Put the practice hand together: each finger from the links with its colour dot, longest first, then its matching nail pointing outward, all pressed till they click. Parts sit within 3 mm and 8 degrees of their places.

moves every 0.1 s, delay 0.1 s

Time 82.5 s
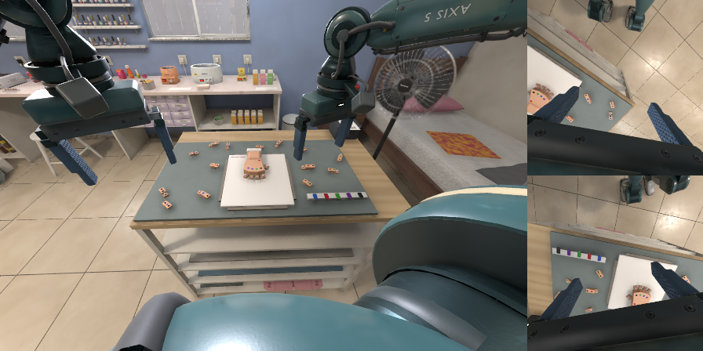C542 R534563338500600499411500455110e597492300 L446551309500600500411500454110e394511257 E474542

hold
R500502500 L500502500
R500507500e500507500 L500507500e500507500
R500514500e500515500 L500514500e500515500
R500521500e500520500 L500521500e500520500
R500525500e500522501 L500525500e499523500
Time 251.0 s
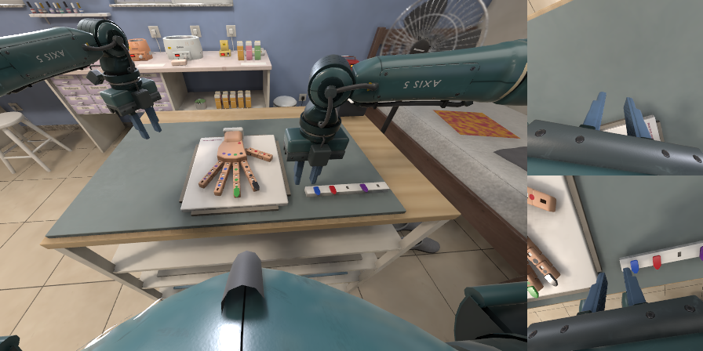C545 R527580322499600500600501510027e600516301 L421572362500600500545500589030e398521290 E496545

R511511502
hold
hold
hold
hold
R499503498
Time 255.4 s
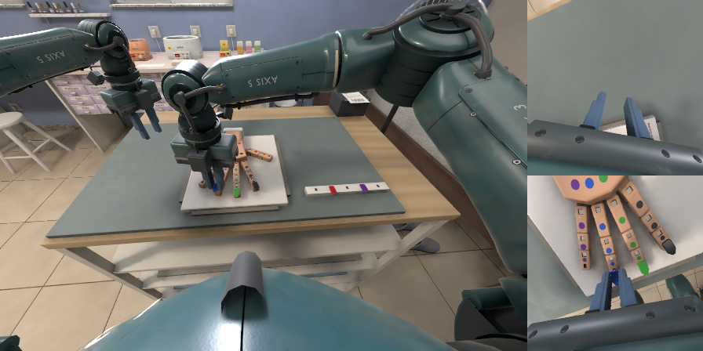C545 R474581319500600500599500489013e548514312 L421572362500600500545500589030e398521290 E496545

R500503501
R500503501
R500503501
R500504501
R500505501
hold
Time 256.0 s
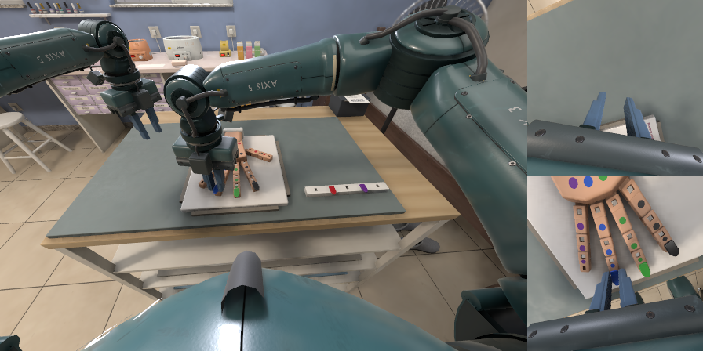C545 R474582319500600499599500489013e548515313 L421572362500600500545500589030e398521291 E496545

R500505501
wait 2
R500510500
R500515500
R500516500
R500513501
R500514501
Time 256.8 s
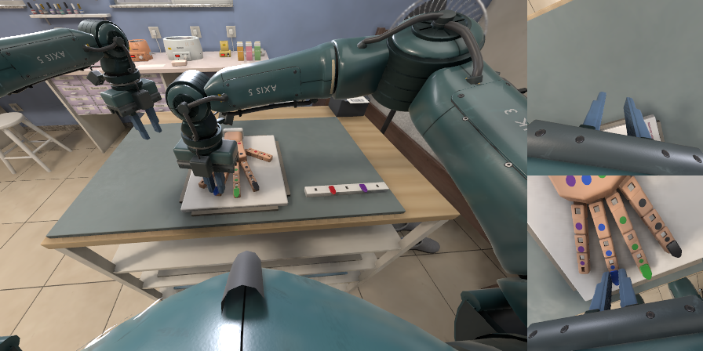C545 R473584319500600500599500489013e548516313 L421572362500600500545500589030e398521291 E496545

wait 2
R501513501
R501509500
R501506500
R500505500
hold
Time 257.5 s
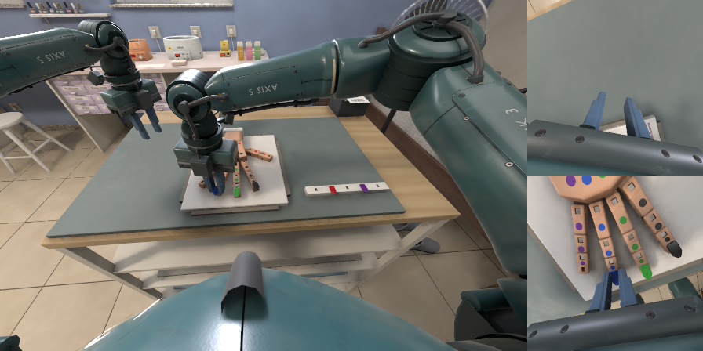C545 R474584319500600500599500489013e548516313 L421572362500600500545500589030e398521291 E496545

hold
hold
R501505500500500500510
R501505500500500500507
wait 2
R502503500
R502492500
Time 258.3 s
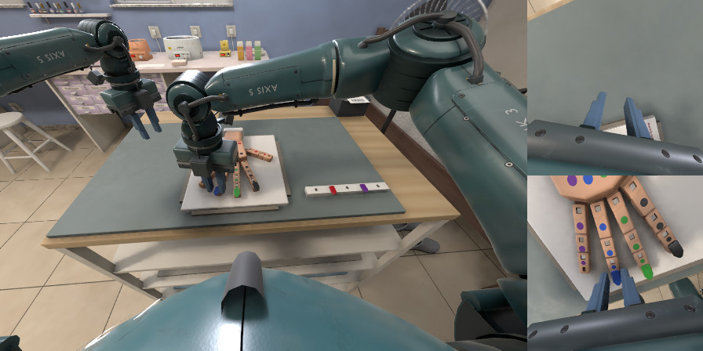C545 R473584319499600500599501489019e548516313 L421572362500600500545500589030e398521291 E496545

R504482500
R516484501500499500500
R532495502500498500507
R547500504500497500500
R556501505500497500500
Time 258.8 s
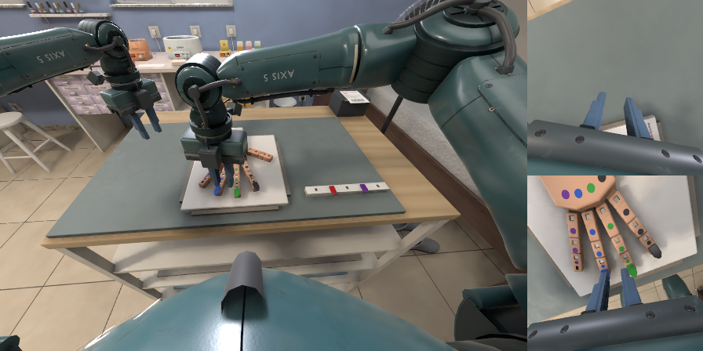C545 R481579319500600500600500491021e556513313 L421572362500600500545500589030e398521290 E496545

R560501505500497500500
R560501505500496499500
R561501505500495499500e555502482
R561501505500495499500e553503478
R561501505500496499500e553506474
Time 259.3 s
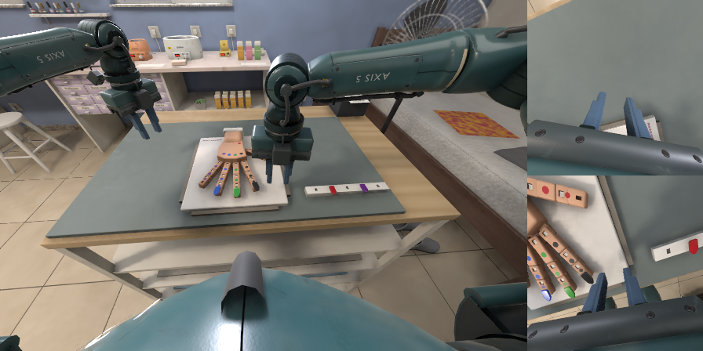C545 R512579322500600500600500498027e586513307 L421572362500600500545500589030e398521290 E496545

R560501504500496500500
R561501504500496500500
R561501505500496499500
R558501505500497499500
R553503504500497499500
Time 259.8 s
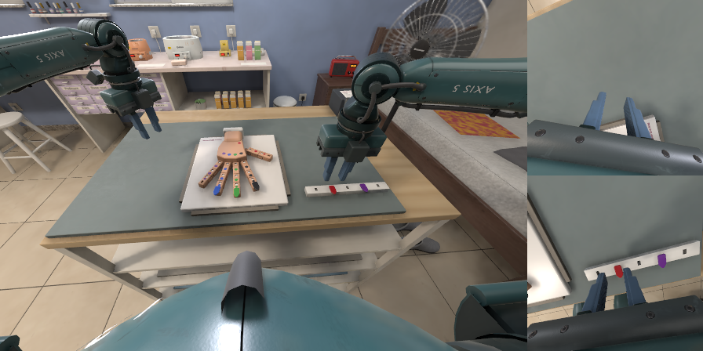C545 R545579325499600500600501506027e613519291 L421572362500600500545500589030e398521290 E496545

R540509503
R525514502500499499500e512507485
R511510501
hold
R500501500
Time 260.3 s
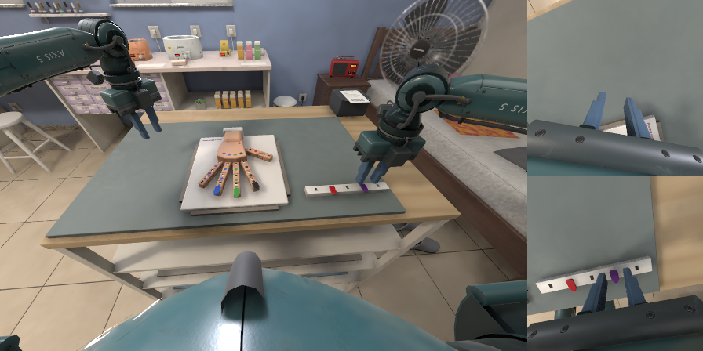C545 R564583326500600500600500509027e623525279 L421572362500600500545500589030e398521290 E496545

hold
R500500500
hold
R499501499
R497504496500499500500
R497508495
R499511498
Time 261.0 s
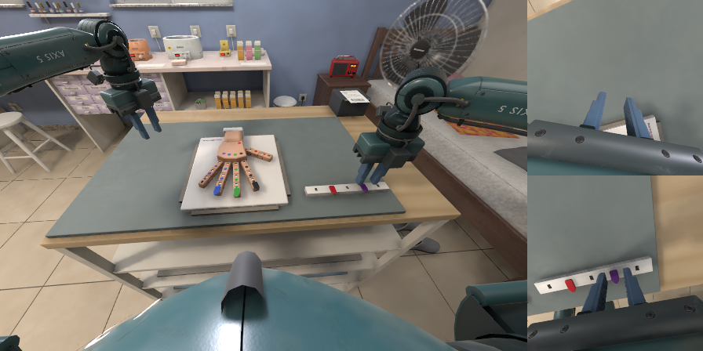C545 R563584326500600500600500510027e623525279 L421572362500600500545500589030e398521290 E496545

R500510500
hold
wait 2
R500500500
R500499500500500501473
R500498500
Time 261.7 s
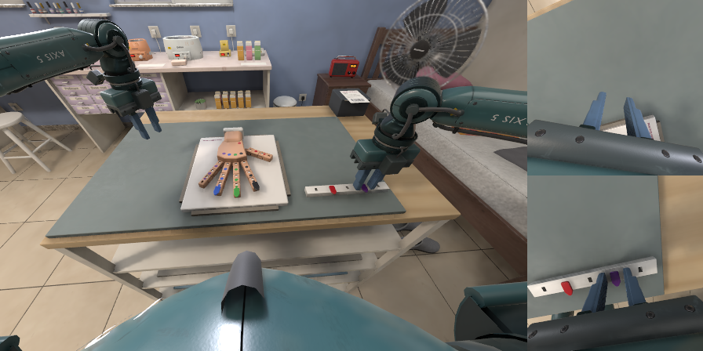C545 R563587325500600500599500510027e623526280 L421572362500600500545500589030e398521290 E496545

hold
hold
hold
hold
R500499500
R500491500
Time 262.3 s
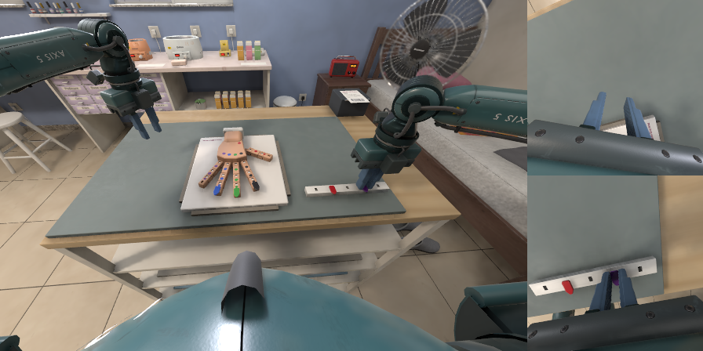C545 R563587325500600500600500510013e623526279 L421572362500600500545500589030e398521290 E496545

R498481500
R489474500500501500500
R476474500500503500500
R458483500499505500500e475480527
R443493500499507500500e464479536
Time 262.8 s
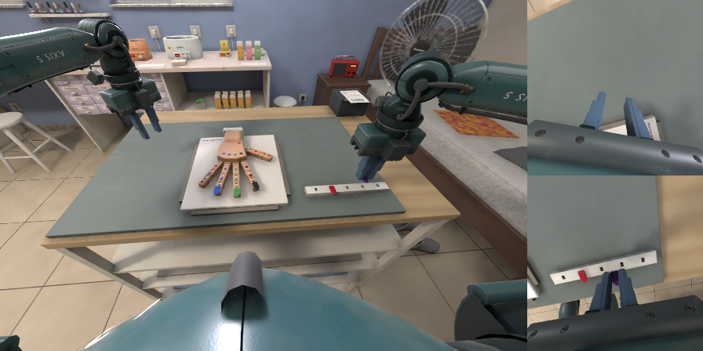C545 R558577325500600500600500508013e621522282 L421572362500600500545500589030e398521290 E496545

R436498500500508500500e456482539
R435500501500509501500e452486537
R435500500500510501500
R435500500500510501500
R435500500500509501500
